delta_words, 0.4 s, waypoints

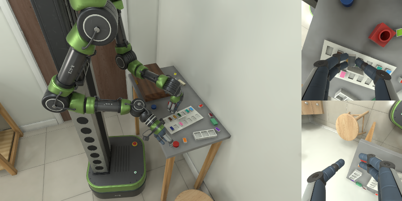R 98 786 532, 48 87 -13, -56 42 71, 34, tips 0 -26 145, 12 25 146, -12 25 146. L 164 840 812, -3 100 -3, 68 4 73, 15, tips 0 16 145, 12 -16 146, -12 -15 146. Base. Camera 1700, 1 68 73, 100 -2 0

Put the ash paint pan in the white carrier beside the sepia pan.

R right 0 open 1t500501500i500500500m500500500 L left 54 down 6 near 54 tipnear 1 cw 16 close 15t500493497i500506498m500507498 B500500500
